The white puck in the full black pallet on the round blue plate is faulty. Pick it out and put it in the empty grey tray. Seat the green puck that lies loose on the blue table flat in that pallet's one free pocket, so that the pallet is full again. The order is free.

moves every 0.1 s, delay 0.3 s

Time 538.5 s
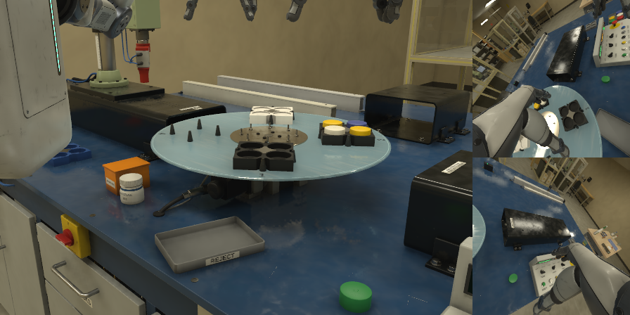C518 R530500401501600501600499500096t515488623i521606624m504606625r487607622l472604602e489467335 L490501475501600500400501500096t515512623i521394624m504394625r487393622l472396602e428502504

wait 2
Li501500500r500511501l500502501
Li502500500m501500500r500542494l502524507
Lm502500500r502564467l506554496
Li502500500r503552448l507562468
Lr502523454l504539454
Lr501504475l502512462
hold
Lr500500498
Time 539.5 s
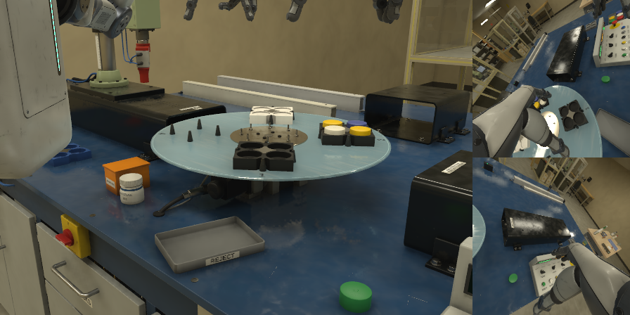C518 R530500401501600501600499500096t515488623i521606624m504606625r487607622l472604602e489467335 L490501475501600500400501500096t515512623i523395624m506394625r489456592l477449599e428502504

Lr500500498l500500498
Le502503500
Le506504499
hold
Le506504499
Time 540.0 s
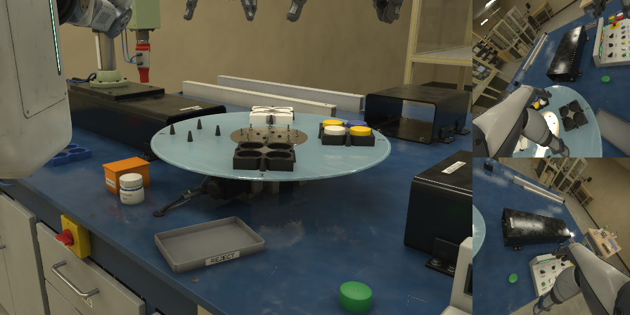C518 R530500401501600501600499500096t515488623i521606624m504606625r487607622l472604602e489467335 L490501475501600500400501500096t515512623i524395624m506394625r490460567l479461561e428502504

L501503500t500494501i500509501m500507500
L504512501t500488501i500515501m500512500e504515497
L506524504500498500500t500487501i500514500m500512500e499522495
L509532506500496500500t500487500i500511500m500512500e493526494
L511539508500494500500t500489500i500505500m500512500e490528492
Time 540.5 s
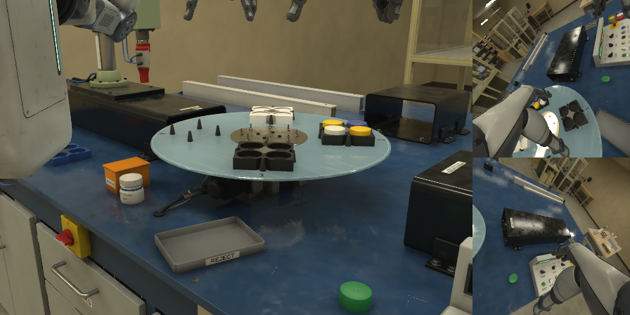C518 R530500401501600501600499500096t515488623i521606624m504606625r487607622l472604602e489467335 L490502475501600500400501500096t515511623i524397625m506395625r490460566l478461560e431504503

L514544510500491500500t500494500i500505500m500505500
L518547512500489500500t500495500m500505500
L525544516501489500500t500494500i500503500m500502500l501500499
L531538520501489499500t501484499i499507500m500507499r500499498l501500497
L536531523501489499500t500494500i500504500m500503500r500499500l500500499
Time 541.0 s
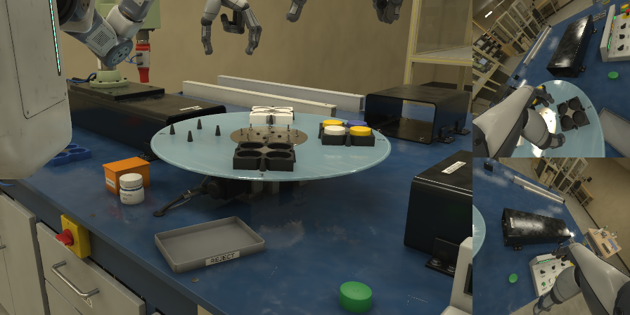C518 R530500401501600501600499500096t515488623i521606624m504606625r487607622l472604602e489467335 L496520478501600500400500491063t515492624i524414625m506414625r490460566l478461560e428518499

L540526525500489499500t500504500i500499500m500499500r500500501l500500501e516491504
L543523527500488499500e523487504
L544519528501488499500e528488502
L542514528501489498500
L540511527501490498500
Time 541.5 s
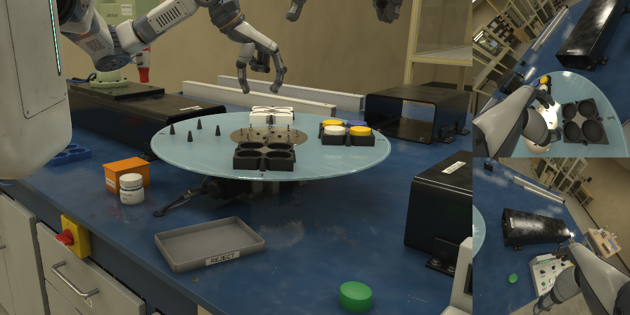C518 R530500401501600501600499500096t515488623i521606624m504606625r487607622l472604602e489467335 L513540489500600500404500471049t515483624i524420625m506418625r490460566l479461559e429520499

L542511527500489499500
L545511528500489499500
L545511528501489499500
L541510526501490498500
L536508523501492498500
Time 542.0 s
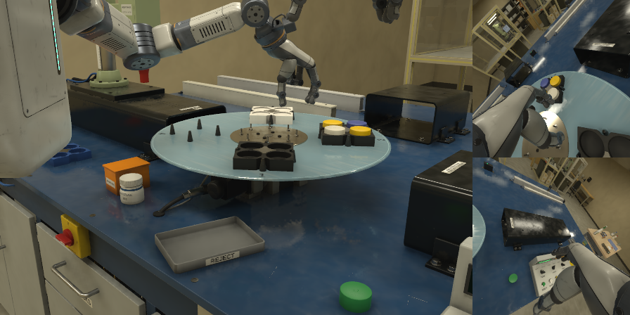C518 R530500401501600501600499500096t515488623i521606624m504606625r487607622l472604602e489467335 L535548504500600500412500452058t515490624i524417625m506416625r490460566l479461560e448520495

L530508520501495499500
L521508514501497499500
L513509509
L506506505
L503502503
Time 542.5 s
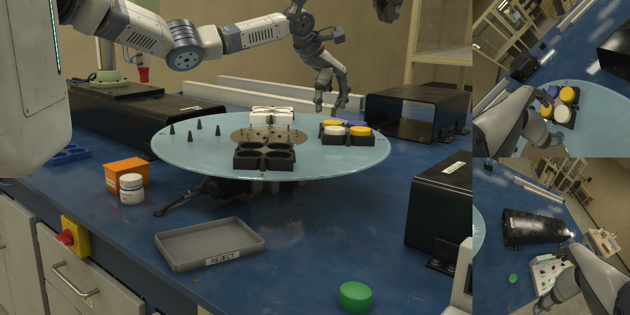C518 R530500401501600501600499500096t515488623i521606624m504606625r487607622l472604602e489467335 L556554517500600500421500439059t515490624i524417625m506416625r490460566l479461560e472516482

hold
hold
hold
hold
L500507501
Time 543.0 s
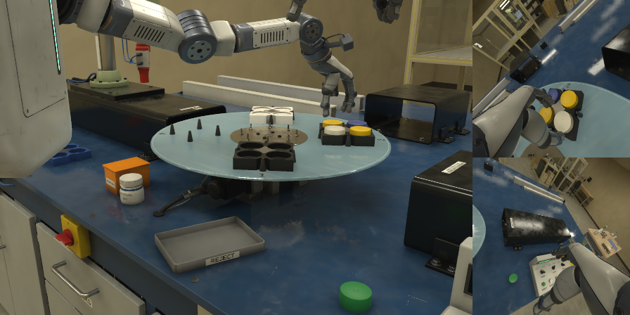C518 R530500401501600501600499500096t515488623i521606624m504606625r487607622l472604602e489467335 L559557519501600501421502438059t515490624i524417625m506416625r490460566l479461560e477513479

L501514502
L501517502500499499500
L501515501
L500514501
L500512501
L500510500
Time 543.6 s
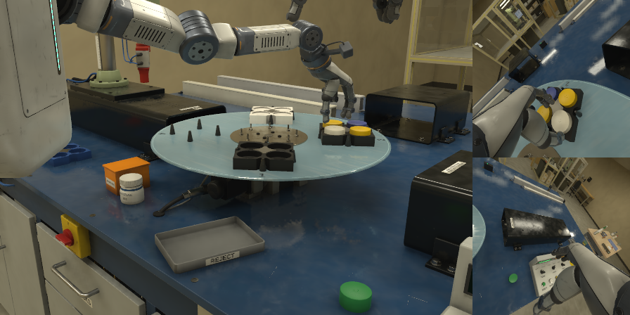C518 R530500401501600501600499500096t515488623i521606624m504606625r487607622l472604602e489467335 L560562520502600501422502438059t515490624i524417625m506416625r490460566l479461560e477513477

L500507500
L500505500
hold
hold
hold
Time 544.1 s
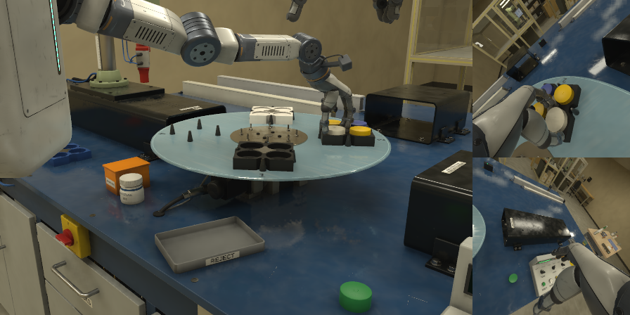C518 R530500401501600501600499500096t515488623i521606624m504606625r487607622l472604602e489467335 L560568520502600501422502437059t515490624i524417625m506416625r490460566l479461560e479514476

Lt500494500i500510500m500511500
hold
Li500505500m500505500
Lt500495500i500503500m500503500
Lt501496500r500500499
Lt501491499i500505499m500505499r500500497l500500498
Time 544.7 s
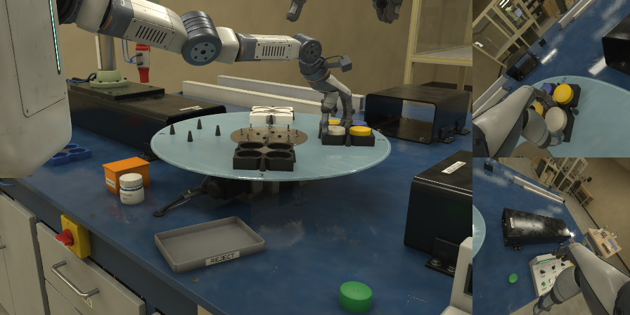C518 R530500401501600501600499500096t515488623i521606624m504606625r487607622l472604602e489467335 L560568520502600501422502437049t515488624i524424625m506424625r490460566l479461560e479513475

Lt501485498i499507499m500506498l501500497
Lm500506498r500500497
Lt501484498i499508499m500507498r500500497l501499497
Lm500508498r500500497
Lr500500497l500500498
Lr500500497l500500498
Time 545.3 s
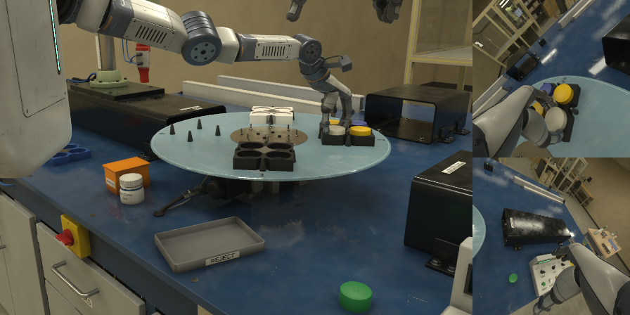C518 R530500401501600501600499500096t515488623i521606624m504606625r487607622l472604602e489467335 L560568520502600501422502437045t515486624i524426625m506426625r490460563l479461557e479513475

hold
L500496500m500507499r500499497l500499498
L500487500
L499478497
L495474490m500507498r500499499l500499498
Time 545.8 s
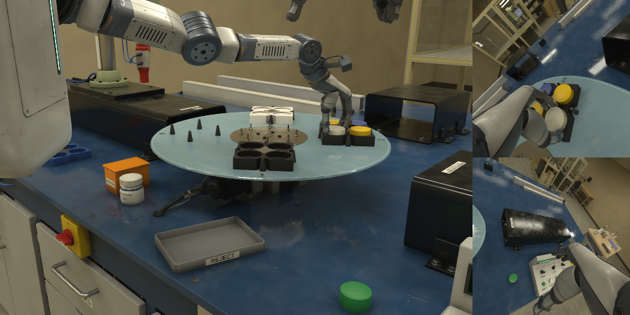C518 R530500401501600501600499500096t515488623i521606624m504606625r487607622l472604602e489467335 L560568520502600501422502437044t515486624i524426625m506426625r490460559l479460554e479513475

L489479481
L483487472
L479494465r499499499
L476497459499502501500
L474499454e474513511
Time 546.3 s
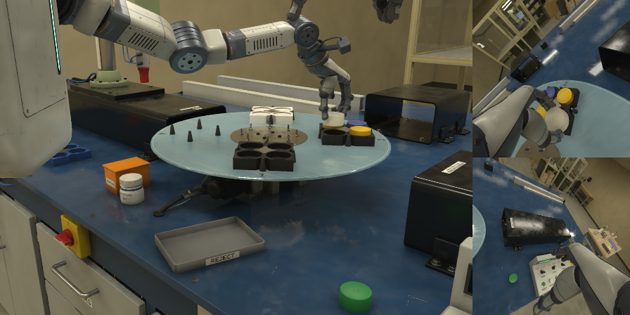C518 R530500401501600501600499500096t515488623i521606624m504606625r487607622l472604602e489467335 L556558514503600502422503437044t515486624i524426625m506426625r490459557l478459551e472518481

L473499453499502501500
L472499452499502501500
L473499453499502500500
L473499453499502501500
L473499453499502501500
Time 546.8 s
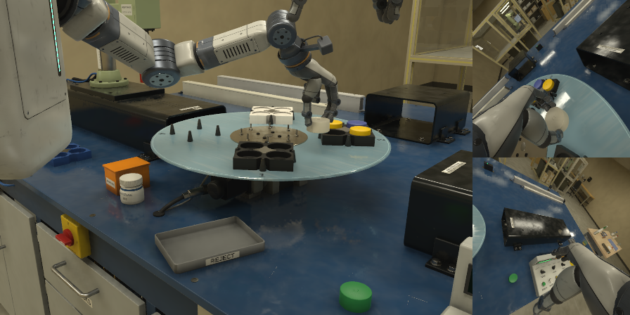C518 R530500401501600501600499500096t515488623i521606624m504606625r487607622l472604602e489467335 L543556491502600502420503440044t515486624i524426625m506426625r490458556l478458551e458527487

L473500453499502501500
L471503454499503501500
L469506455
L467511458500502501500
L464516461500502501500
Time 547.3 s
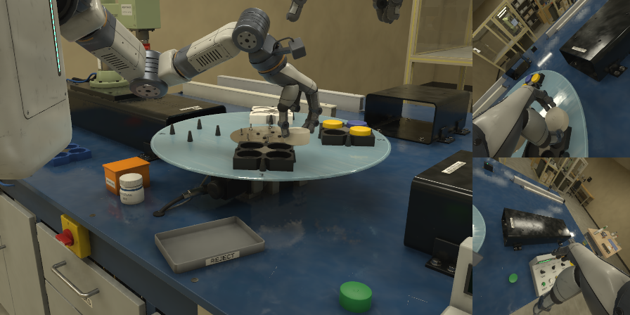C518 R530500401501600501600499500096t515488623i521606624m504606625r487607622l472604602e489467335 L528556466503600501418503443044t515486624i524426625m506426625r490458556l478458551e452532486

L462522469499502501500
L461528475499502501500e476509499
L462534485500502501500
L464538494500502501500
L465540499499502501500
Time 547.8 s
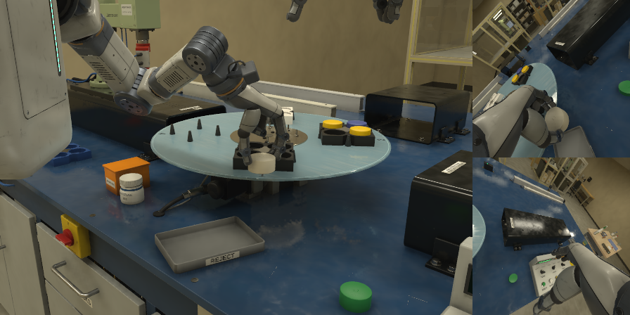C518 R530500401501600501600499500096t515488623i521606624m504606625r487607622l472604602e489467335 L508565446502600501416502446044t515486624i524426625m506426625r490458556l478458551e447540481

L465541502499502500500
L468539503500502500500
L472536503e479492507
L480532502
L486529501
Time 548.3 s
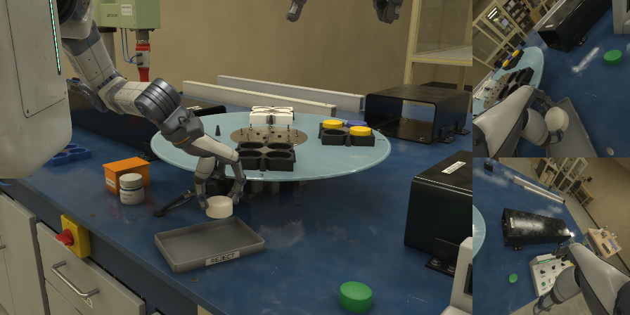C518 R530500401501600501600499500096t515488623i521606624m504606625r487607622l472604602e489467335 L489586443502600501414502449044t515486624i524426625m506426625r490458556l478458551e428539486

L493523500
L498516500
L500509500
hold
hold
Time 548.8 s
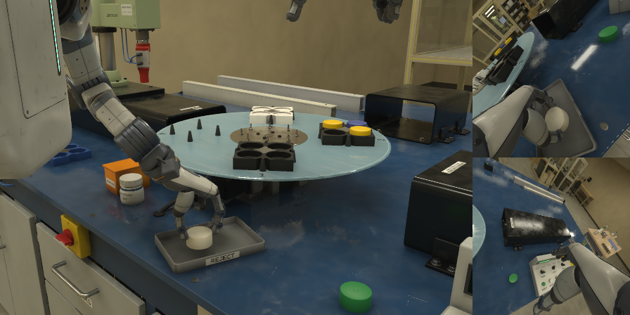C518 R530500401501600501600499500096t515488623i521606624m504606625r487607622l472604602e489467335 L481602444501600501413502450044t515486624i524426625m506426625r490458556l478458551e420538486

Lt500484498r500499500
hold
L500502501
L500504500
L500505500
L500505500
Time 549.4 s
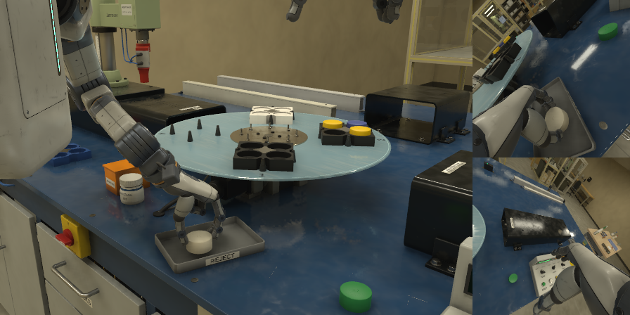C518 R530500401501600501600499500096t515488623i521606624m504606625r487607622l472604602e489467335 L481603444501600501413502450044t514486624i524426625m506426625r490457556l478458551e420539486

L500505500
L500505500
L500505499
L500499500
hold
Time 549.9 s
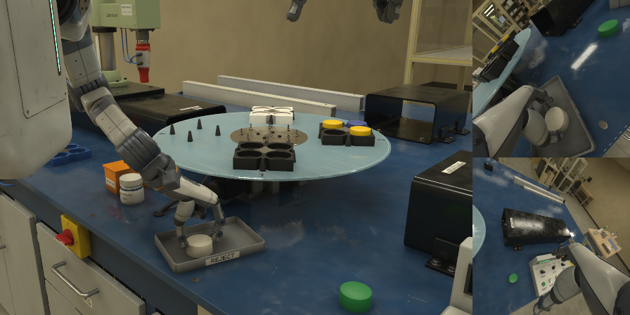C518 R530500401501600501600499500096t515488623i521606624m504606625r487607622l472604602e489467335 L481606444501600501413502450044t514486624i524426625m506426625r490457556l478458551e419539485

hold
hold
hold
L500500500
Lt501491499i500504499m500504499
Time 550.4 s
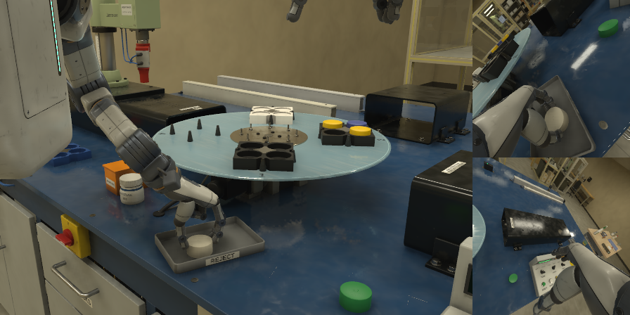C518 R531500401501600501600499500096t515488623i521606624m504606625r487607622l472604602e489467335 L481606445501600501413502450044t514486624i524427625m506426625r490457556l478458551e419539485

Lt500499500i500501500m500501500
Lt500502500i500498500m500498500
Lt500504500i500496500m500496500
Lt500508500i500488500m500489500r500501502l500501501
Lt501508500m500489500l500501504
Lt501503500m500493500r500502506l500501503
Lt501499500r500501504l501501505
L500496500
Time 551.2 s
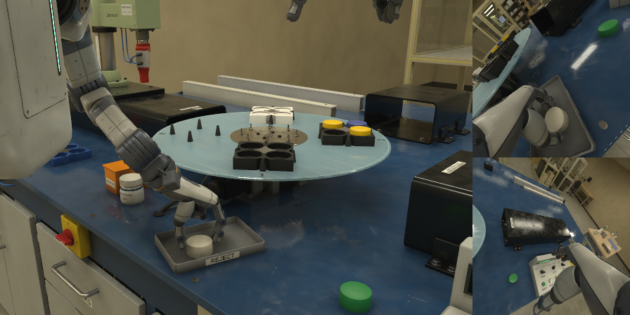C518 R530500401501600501600499500096t515488623i521606624m504606625r487607622l472604602e489467335 L481606444501600501413502450054t514490624i524421626m506421625r490457557l478459551e419539485

L500487499r500500502l500500503
L506483496500501500500r500500502l500500502
L517486489r500500502
L529491482500502500500r500500502l501500501
L538497476500504500500r500500502l501500501
